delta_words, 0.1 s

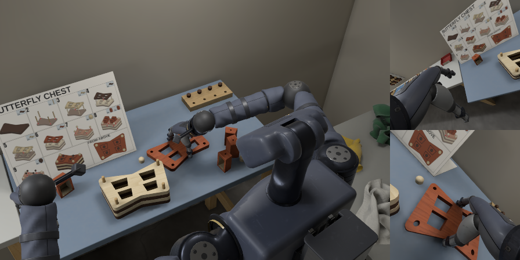R -44 1133 1048, 0 100 0, -67 0 74, 91, tips 15 -4 124, 23 101 124, 7 102 125, -10 40 60, -21 39 54. L -376 895 613, 0 100 0, 66 1 -75, 96, tips 15 13 123, 24 -105 124, 6 -106 126, -10 -40 66, -21 -39 59. Base. Camera 1147, 1 71 71, 100 -1 0

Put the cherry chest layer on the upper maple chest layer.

R up 2 tipaway 0 close 15t501531500i499482502m499485501r500501497l500500499 L right 0t500500500i500500501m500500500r500500499l500500500 B500500500
